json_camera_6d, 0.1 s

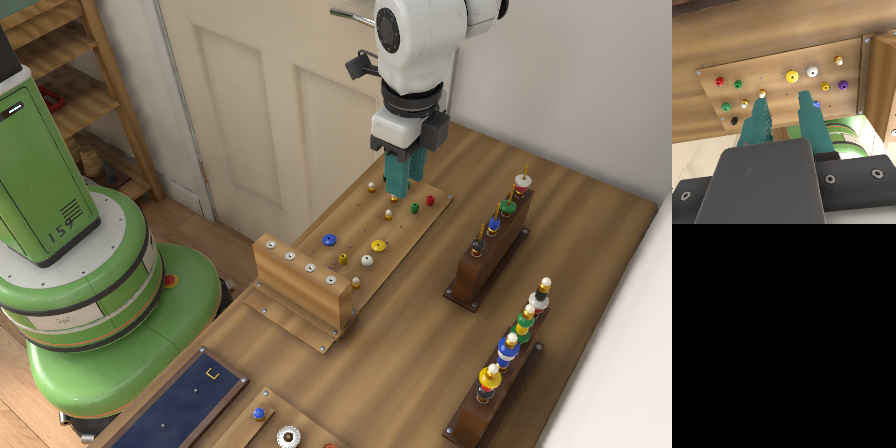R 91 -60 759, 3 66 75, -60 61 -52, 29. Base. Camera 688, -3 -67 -75
{"arm": {"position": [0.091, -0.060, 0.759], "rotation": [0.800, 0.431, -0.418, -0.600, 0.611, -0.517], "gripper": 0.029}, "base": [0.000, 0.000, 0.000]}

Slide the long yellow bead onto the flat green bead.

{"arm": {"position": [0.049, -0.030, 0.780], "rotation": [0.799, 0.434, -0.415, -0.600, 0.608, -0.519], "gripper": 0.029}, "base": [0.000, 0.000, 0.000]}
